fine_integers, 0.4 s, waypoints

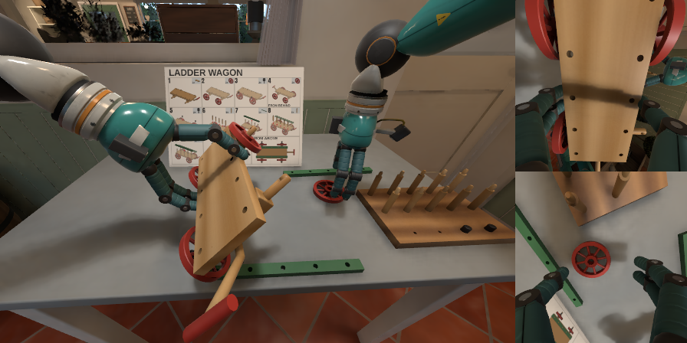R 499 -206 812, 0 1 -100, -94 33 0, 94, tips 0 -56 146, 12 55 147, -12 55 147. L 420 52 879, 15 -69 -71, 15 -69 71, 98, tips 0 59 146, 12 -56 147, -12 -56 147. Base. Head -3 36. Camera 196 -5 1050, 81 -4 -58, -5 -100 0
49885,-20592,81225,-18093,25633,55,9376,0,-5607,14559,1151,5464,14666,-1152,5493,14675,41962,5193,87854,23447,2486,985,9797,0,5943,14598,1152,-5559,14672,-1152,-5569,14668,0,0,0,-512,6203

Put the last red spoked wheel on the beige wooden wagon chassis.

51292,-21006,79270,-18019,25628,-11,9481,0,-5628,14556,1151,5498,14662,-1152,5558,14654,41946,5216,87981,23434,2476,996,8273,0,3371,14601,1152,-3427,14680,-1152,-3434,14678,-3,0,0,-526,6192
